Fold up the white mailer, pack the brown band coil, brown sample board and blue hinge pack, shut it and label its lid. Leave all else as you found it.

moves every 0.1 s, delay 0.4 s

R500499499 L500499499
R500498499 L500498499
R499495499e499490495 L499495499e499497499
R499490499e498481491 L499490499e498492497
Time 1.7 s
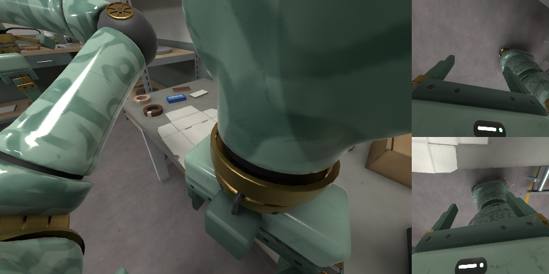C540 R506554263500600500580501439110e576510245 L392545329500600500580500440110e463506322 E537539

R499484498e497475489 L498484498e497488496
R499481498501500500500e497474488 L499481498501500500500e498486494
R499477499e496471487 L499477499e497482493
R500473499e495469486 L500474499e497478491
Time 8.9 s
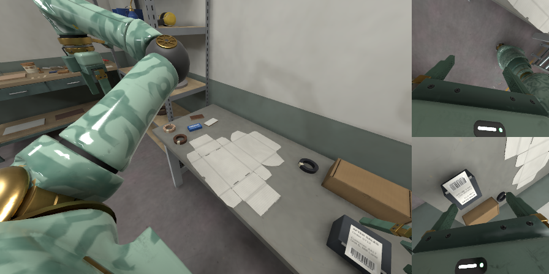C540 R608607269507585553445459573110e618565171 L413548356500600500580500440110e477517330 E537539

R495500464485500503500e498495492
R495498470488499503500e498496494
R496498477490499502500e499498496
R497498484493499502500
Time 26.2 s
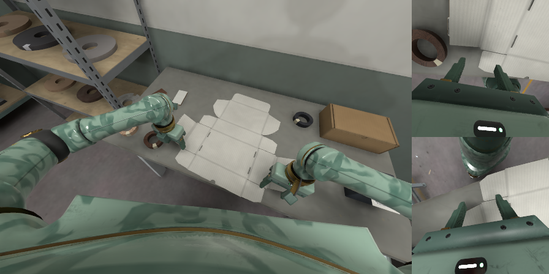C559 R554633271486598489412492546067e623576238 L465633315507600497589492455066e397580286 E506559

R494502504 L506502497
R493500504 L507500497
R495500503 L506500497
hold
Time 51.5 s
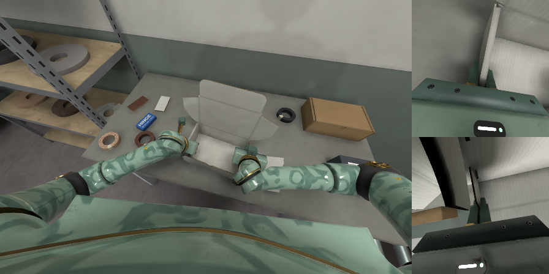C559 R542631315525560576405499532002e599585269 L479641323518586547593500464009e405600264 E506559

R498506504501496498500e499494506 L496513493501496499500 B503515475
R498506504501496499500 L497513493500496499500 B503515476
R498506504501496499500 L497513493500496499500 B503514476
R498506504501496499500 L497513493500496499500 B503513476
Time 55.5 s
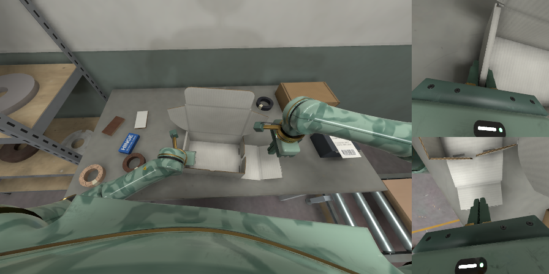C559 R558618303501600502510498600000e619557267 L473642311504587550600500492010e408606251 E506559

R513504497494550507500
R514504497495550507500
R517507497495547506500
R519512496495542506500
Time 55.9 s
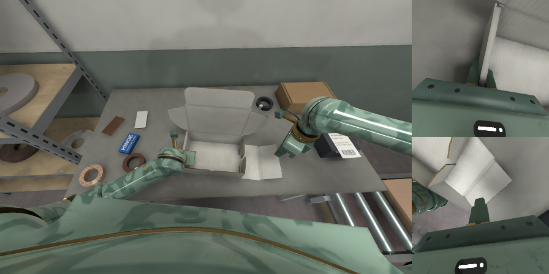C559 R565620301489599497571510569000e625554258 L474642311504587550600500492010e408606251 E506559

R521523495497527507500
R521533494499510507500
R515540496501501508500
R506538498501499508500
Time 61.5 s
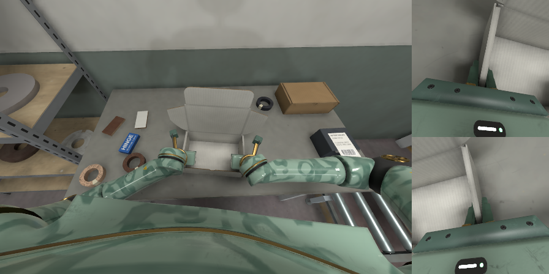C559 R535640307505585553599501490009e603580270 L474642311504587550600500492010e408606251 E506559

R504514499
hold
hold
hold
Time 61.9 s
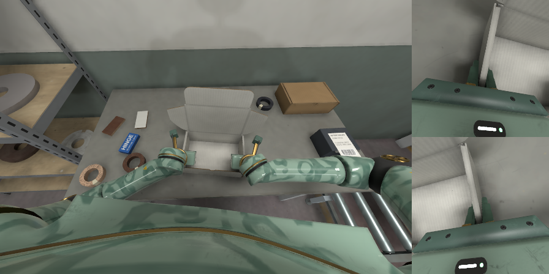C559 R535640307505585552599500490009e603580270 L474642311504587550600500492010e408606251 E506559

hold
R504515500499501499510
R504516499
R504514500
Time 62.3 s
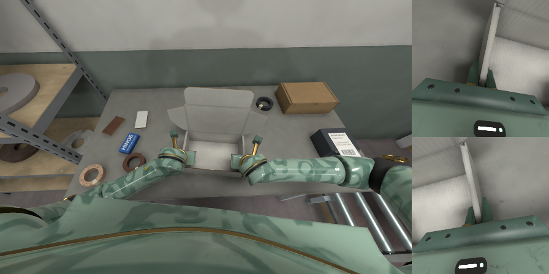C559 R535640306505585552599501490009e603580270 L474642311504587550600500492010e408606251 E506559

hold
hold
R504512501503501499481
R504508502
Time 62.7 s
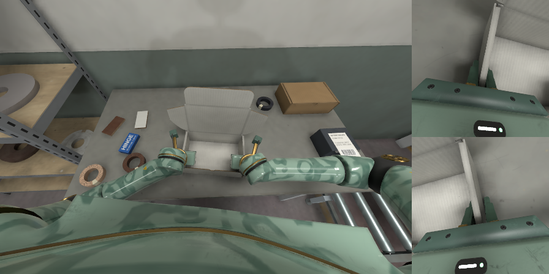C559 R535641306505586550599500490019e603580270 L474642311504587550600500492010e408606251 E506559

R504504501
R504503502
hold
R504503502
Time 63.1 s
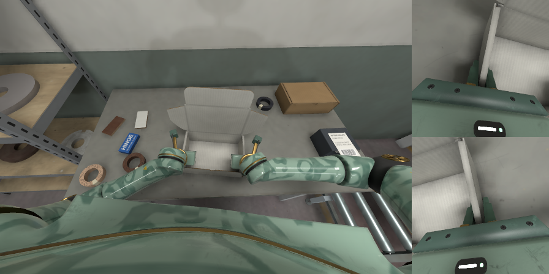C559 R535641306505587549599501489009e603579270 L474642311504587550600500492010e408606251 E506559

hold
R504508502
R504512502502501499505
hold
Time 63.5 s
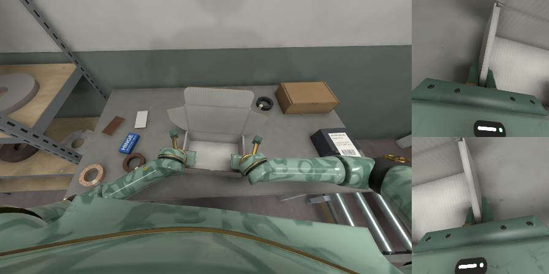C559 R535641306505587550599501489009e603580270 L474641311504586550600500492010e408606251 E506559

R504512502
hold
hold
hold
hold
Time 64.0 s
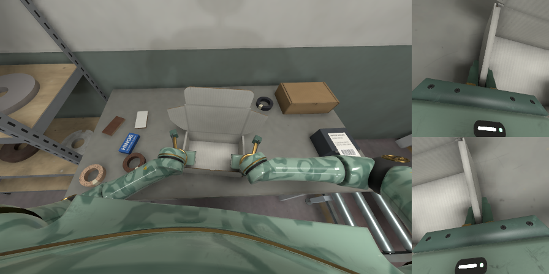C559 R535641306504587549599501489009e603580270 L474642311504587550600500492010e408606251 E506559

hold
R505514502503501499510
R505516502503501499504
hold
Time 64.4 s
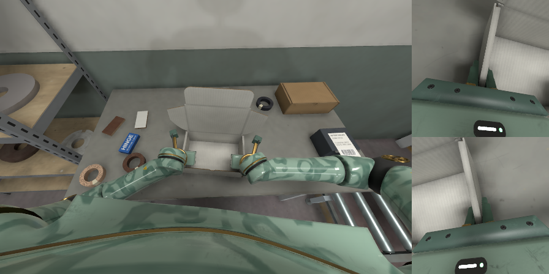C559 R535641306504587549599501489009e603580270 L474642311504587550600500492010e408606251 E506559

hold
hold
R505514502504501498487
R505510502
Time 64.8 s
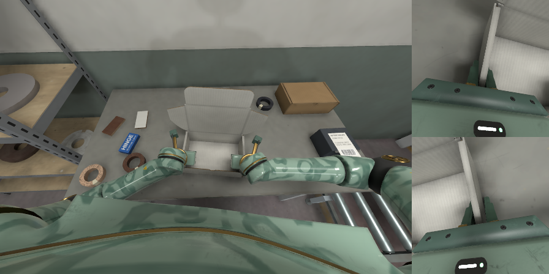C559 R535642306504587549599501489018e603580270 L474642311504587550600500492010e409606251 E506559

R505506502
R505505502
hold
hold
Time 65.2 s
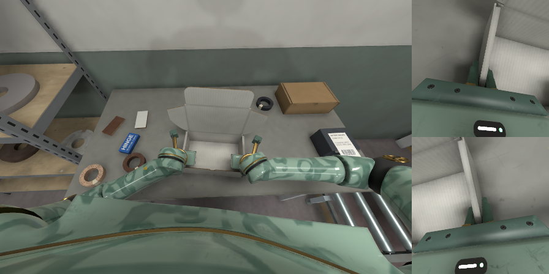C559 R535642306505587548599501489009e603580270 L474642311504587550600500492010e409606251 E506559

hold
R505510502
R505514502503501499504
R505515502
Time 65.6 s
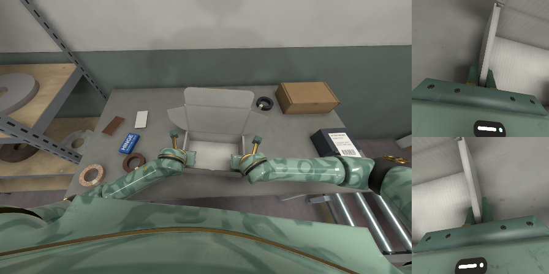C559 R535641306505587549599501489009e603580269 L474641311504586551600500492010e408606251 E506559

R505515502
hold
hold
hold
hold
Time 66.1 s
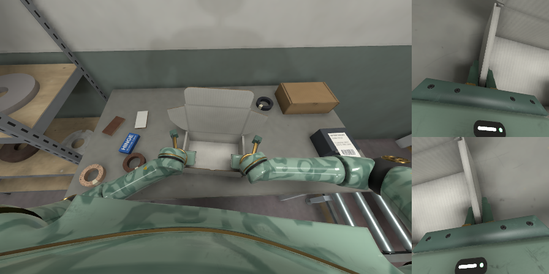C559 R535642306504587548599501489009e603580270 L474642311504587550600500492010e409606251 E506559

hold
R504506500504501498517e500502498 L500499501501501500516
R504495497502501498500e501499500 L500492499499501500500
R503478488495501500500e504492503 L498476491492500500500
R502463481487501501518e507483508 L496462482485500501540
R504465482484501501500 L493465483484500501540
R507475487486500501500 L490475490486500502540e531508496
R509481490487500501500 L489482494488500502540e508499517
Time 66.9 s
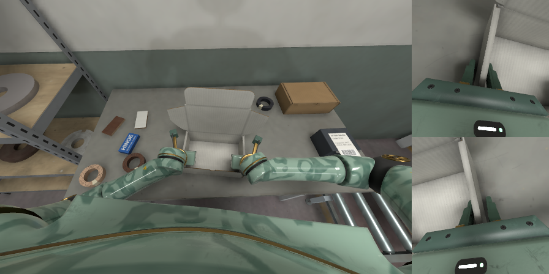C559 R535641305506588548599500489026e603579269 L474640310504587549600501492026e409606250 E506559

R510481490488500501500 L491482496489501501540e475482546
R519481489488500501500 L478486496489501501500e447467554
R536483486489500501500 L457491496488500502500e434459536
R551485484490500501500 L444496495488499502500e433459511
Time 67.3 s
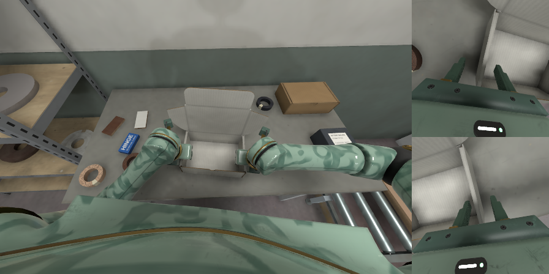C559 R537628298504595531599500488044e606572272 L471627304503595530600499492070e420610248 E506559

R558487482491500501500 L440498496488499501500e435456497
R546490485493500501500 L441504498490499501500e445462485
R523495492 L447512500494499501500
R506499498 L454520500496499501500
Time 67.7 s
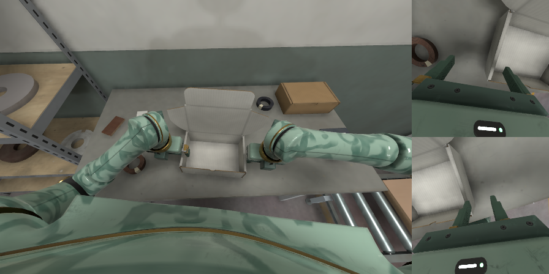C559 R546620294502599515599499488044e615563269 L461621302502599516600500492110e403600263 E506559

L458525499
L465526499498500501500e495503468
L475527499
L486523500
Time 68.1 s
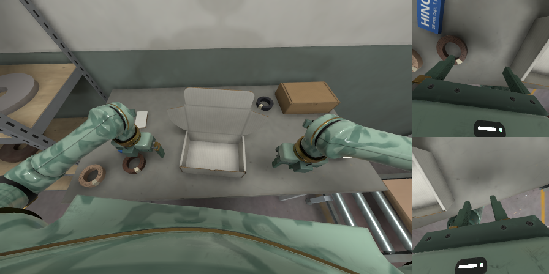C559 R563616288501600506599500488044e627554253 L438623301501600503600499493110e381585258 E506559

L494512500
hold
hold
hold
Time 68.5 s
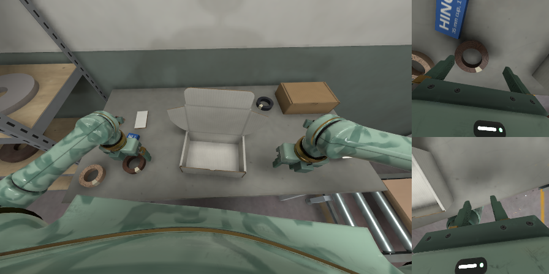C559 R563616289501600506599500488044e627554253 L422635301500600500600500494110e379587244 E506559

L495502499
L490505498
L491512498
L497518499
L500519499
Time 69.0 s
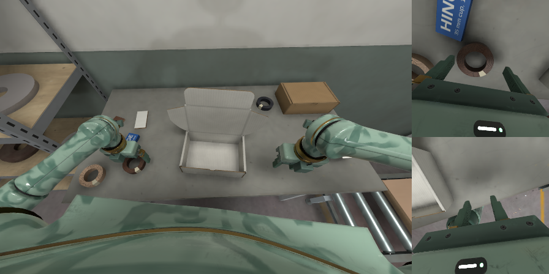C559 R563616289501600506599499488044e627554253 L422636301500600500600500494110e379587243 E506559

L501515500
L500508500e506506496
hold
hold
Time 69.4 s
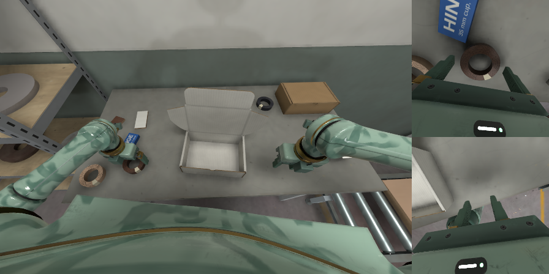C559 R563616289501600506599499488044e627554253 L419641301500600500600500494110e379588240 E506559

L500500499500500500488
hold
hold
L500499500
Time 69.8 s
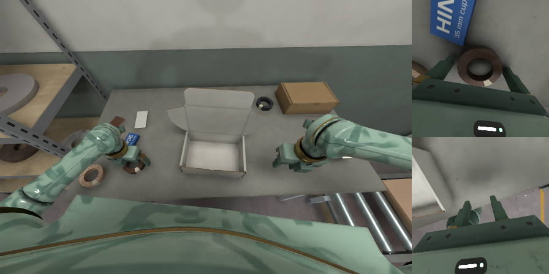C559 R563616289501600506599499488044e627554253 L419645301500600500600500494110e382590239 E506559

L500499500500500500487
hold
L500498500
L500491500
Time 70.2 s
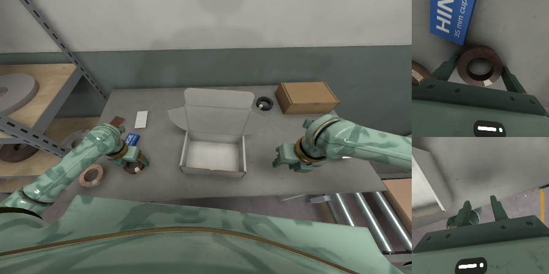C559 R563616289501600506599499488044e627554253 L419645301500600500600500494098e382590238 E506559

L500481500500500500496
L504467500
L507459500
L505470500
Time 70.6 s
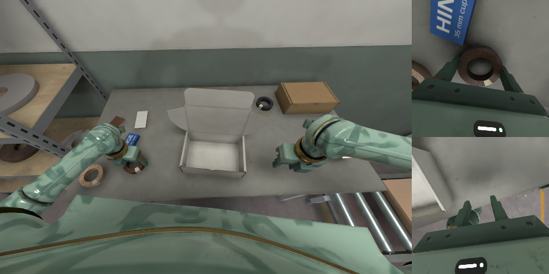C559 R563616289501600506599499488044e627554253 L419645301500600500600500494088e381590239 E506559

Le497496505
L500498500
hold
L504497500
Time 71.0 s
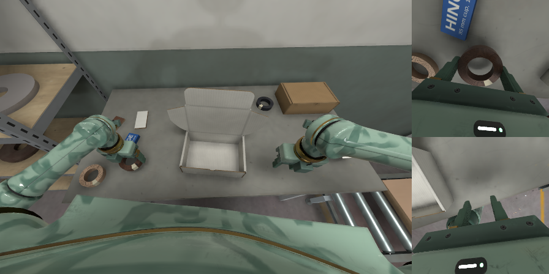C559 R563616289501600506599499488044e627554253 L420633301500600500600500494088e376584243 E506559

L522485501
L542472503
L554473504e520504551
L560481504e531509552
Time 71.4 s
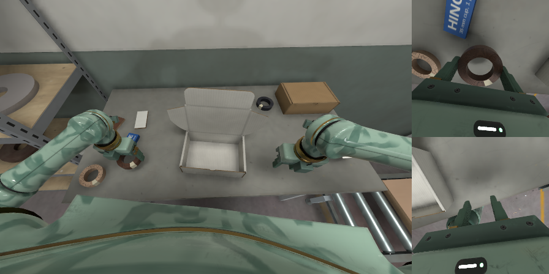C559 R563616288501600506599499488044e627554253 L421630301500600500600500494088e376583245 E506559

L563490503500501499500e539511551
L564495503e541504551
L566498504500501499500e546501548
L566498504e550496546
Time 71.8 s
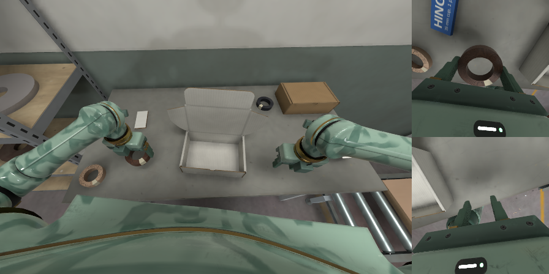C559 R563616289501600506599499488044e627554253 L435622302499600500600501494088e380583259 E506559

L567499503
L565499503500501499500
L566498504e561501521
L566499504e562498517
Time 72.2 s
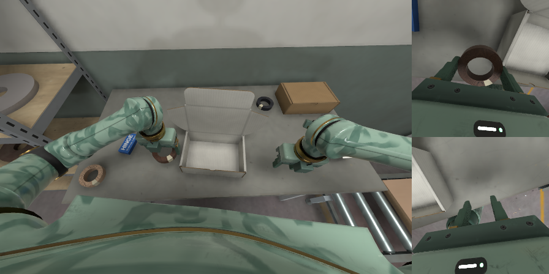C559 R563616288501600506599499488044e627554253 L461620304499600500600501493088e397585280 E506559

L562503503e557496511
L556509503
L543522502
L529534501
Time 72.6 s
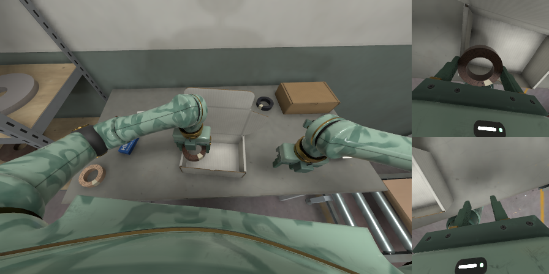C559 R563616288501600506599499488044e627554253 L489620306499600500600501492088e421584294 E506559

L515542500
L506543500
L501535499
L500522499
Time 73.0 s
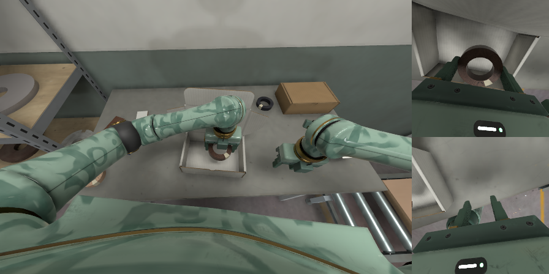C559 R563616289501600506599499488044e627554253 L511624308499600500600501492088e442584296 E506559

L500511500
L500504500500500499513
hold
hold
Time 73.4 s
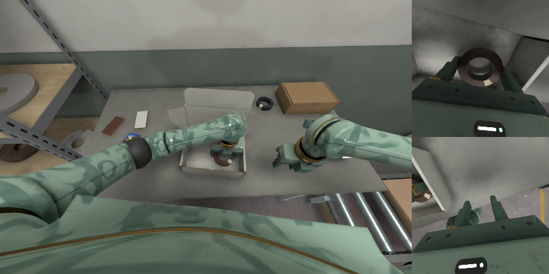C559 R563616288501600506599499488044e627554253 L515641308499600500600501492088e446592288 E506559

hold
hold
hold
L499485499e501498502
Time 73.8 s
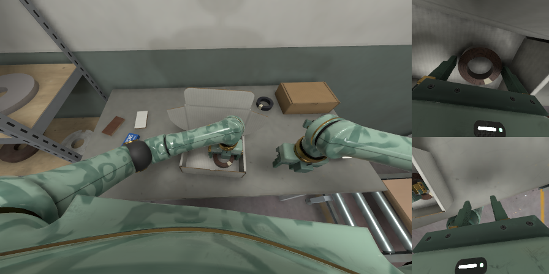C559 R563616289501600506599500488044e627554253 L515644308500600500600500492101e446593287 E506559

L499469499
L497455500
L490450500500501501500
L472460500
L453477499499502501500
L438490499499502500500e441495501
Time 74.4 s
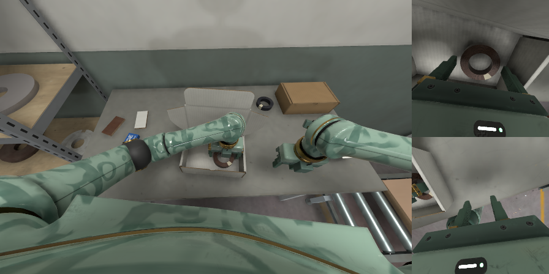C559 R563616289501600506599499488044e627554253 L515638308501600500600499492101e446592288 E506559

L431495499499502500500e435499491
L430498498499502501500e434498484
L429498498500503501500e435495479
L430498499500503501500e437493472
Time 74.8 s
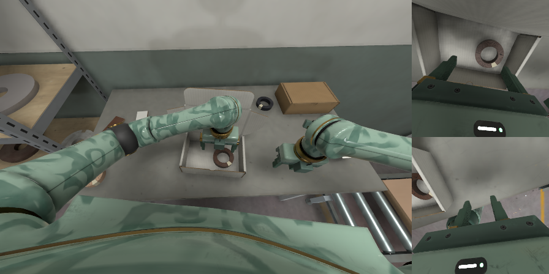C559 R563616289501600506599500488044e627554253 L505622308500600500600500490101e435584296 E506559

L429498499499502501500e439490466
L428498499499502501500e442485461
L430499501499502501486e447482459
L434500511500503501500e457480464
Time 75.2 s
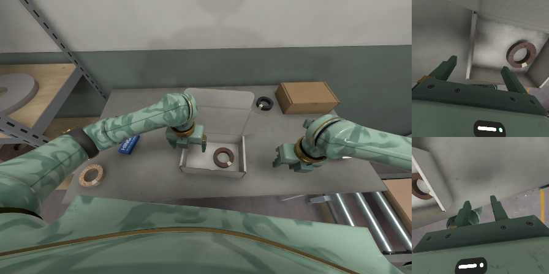C559 R563616288501600506599500488044e627554253 L476620307501600500599499487101e408583290 E506559

L439501523500504501500e469482473
L445502536500504501500e483488485
L448502545500505501500e494494496
L450503549500505501500e502499504
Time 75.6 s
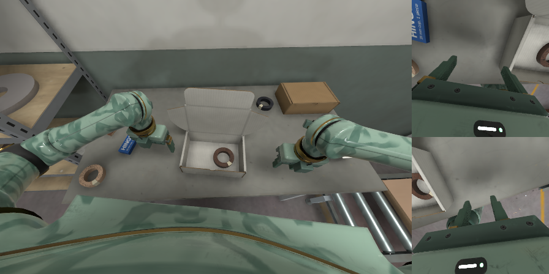C559 R563616289501600506599500488044e627554253 L444619307501600500599499483087e380576271 E506559

L452503549501505501500
L451504549501505501500
L452506546501505501500
L455513537501504501500
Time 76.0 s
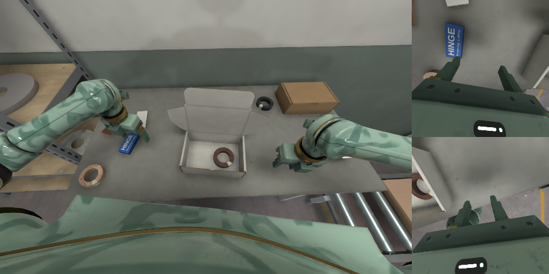C559 R563616288501600506599500488044e627554253 L424619320501600499597499477087e376572267 E506559

L457521527501503501500
L458527519501502501500
L460530514501502501500
L468532511501502501500
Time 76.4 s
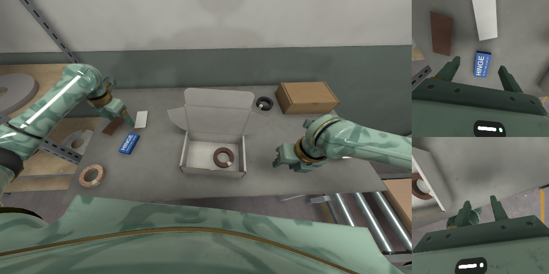C559 R563616289501600506599499488044e627554253 L403621340501600499595499470087e379573272 E506559

L478531507
L489520504
hold
hold
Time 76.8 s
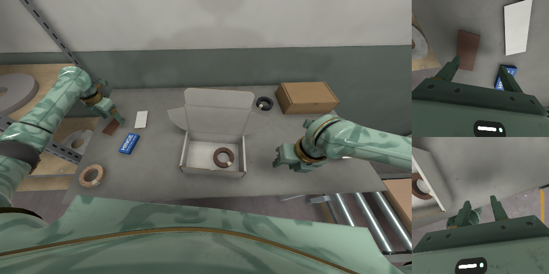C559 R563616289501600506599499488044e627554253 L386631348501600499594499467087e384576276 E506559

L501500500500500501500
L501500500
L500501500
L498506501
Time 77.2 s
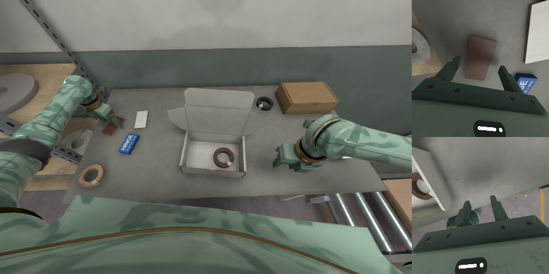C559 R563616288501600506599499488044e627554253 L379640350501600500594499466087e387577279 E506559

L496512502
L497514501
L499512500
L500507500
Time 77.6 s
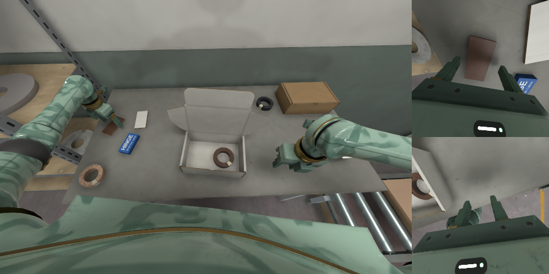C559 R563616288501600506599499488044e627554253 L379640350500600500594500466087e387577279 E506559

hold
hold
L500502500500500500476
hold
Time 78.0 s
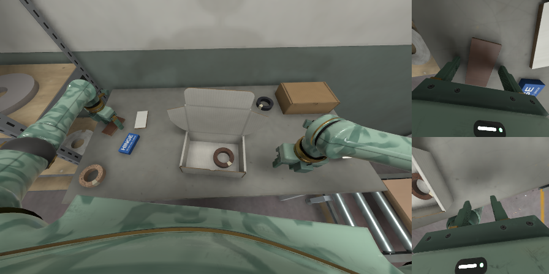C559 R563616288501600506599499488044e627554253 L378645351500600500594500466087e389578280 E506559

hold
hold
L500502500500500500487
hold
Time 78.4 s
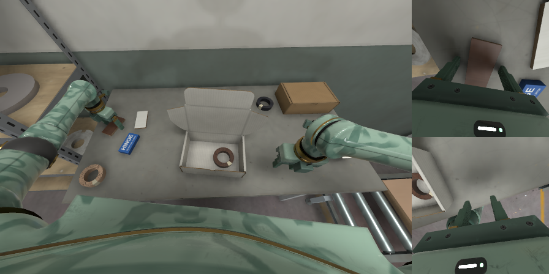C559 R563616289501600506599500488044e627554253 L378645351500600500594500466086e390578281 E506559

L500500499
L500493500
L501483500500500500495
L504466498
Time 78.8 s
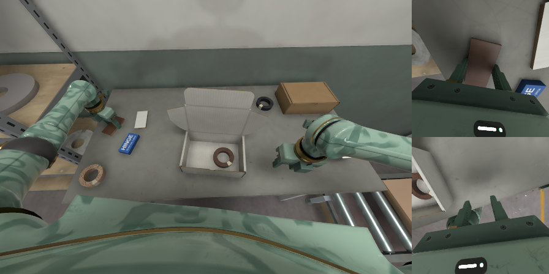C559 R563616289501600506599500488044e627554253 L378645351500600500594500466054e390578281 E506559

L506458496
L505470497
L502488499
hold
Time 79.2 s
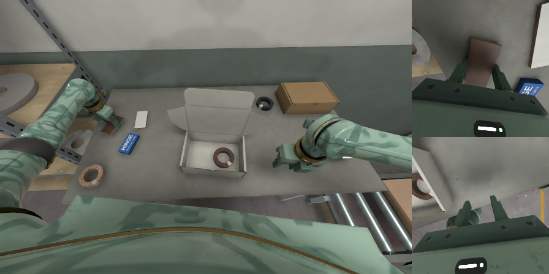C559 R563616288501600506599499488044e627554253 L379642351500600500594500466054e389577280 E506559

hold
L520483491500498500500
L541468482500496500500
L551470471500496500500
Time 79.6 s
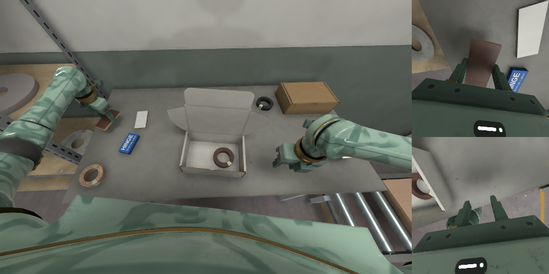C559 R563616289501600506599499488044e627554253 L380631350500600500594500466054e384575278 E506559

L551481464499497499500e487497483
L551491458499497499500e488499482
L551495455499496499500e489498484
L552497452499496499500e492498488
